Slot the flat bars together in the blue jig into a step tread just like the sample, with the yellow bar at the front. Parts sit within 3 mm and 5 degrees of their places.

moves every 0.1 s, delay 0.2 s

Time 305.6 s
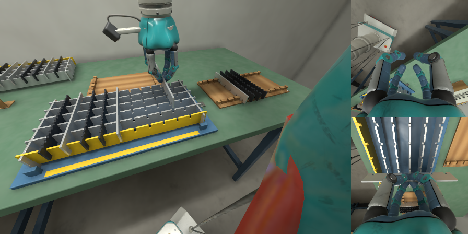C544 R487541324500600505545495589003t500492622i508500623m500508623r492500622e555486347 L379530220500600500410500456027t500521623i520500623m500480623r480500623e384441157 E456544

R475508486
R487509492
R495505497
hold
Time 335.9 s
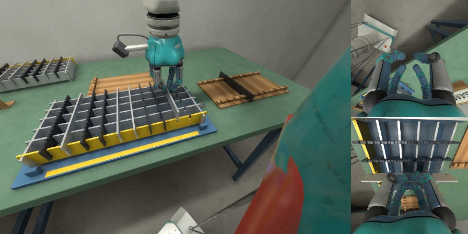C544 R492548323498600506544495589003t500492622i508500623m500508623r492500622e561491346 L379531220500600500410500456027t500521623i520500623m500480623r480500623e384441157 E456544

R501502499
R497502500
R498502500
R502502499t500517489i474500479m499473479r526500481
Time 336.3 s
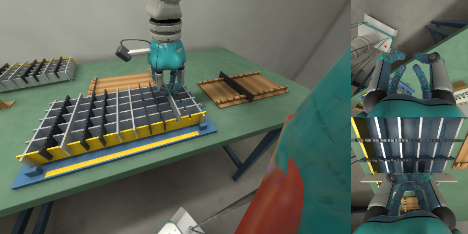C544 R493550323498600506544495589003t500492622i508500623m500508623r492500622e562492346 L379531220500600500410500456027t500521623i520500623m500480623r480500623e384441157 E456544

R504502498
R501502499
R498502500
R498503500
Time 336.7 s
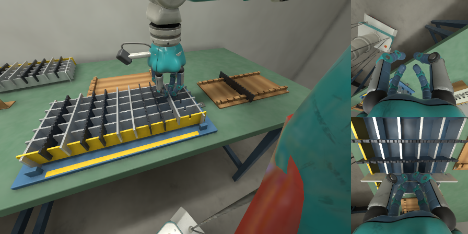C544 R493551323497600506544495589003t500492622i508500623m500508623r492500622e562492346 L379531220500600500410500456027t500521623i520500623m500480623r480500623e384441157 E456544

R501502500
R503502500499500500500
R503503500497500499500
R501504501496500498500
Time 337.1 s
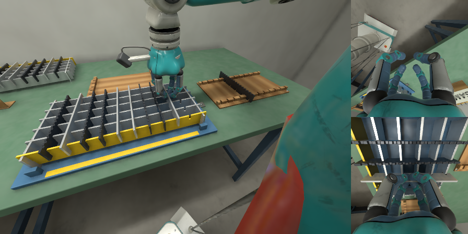C544 R493553323498600506544496589003t500492622i508500623m500508623r492500622e562493345 L379531220500600500410500456027t500521623i520500623m500480623r480500623e384441157 E456544

R500505501496500498500
R500503501t500509495i485500491m499485491r514500492
R500500500499500500500t500499500i499500500m500499500r501500500
Rt500498500i502500500m500501500r499500500
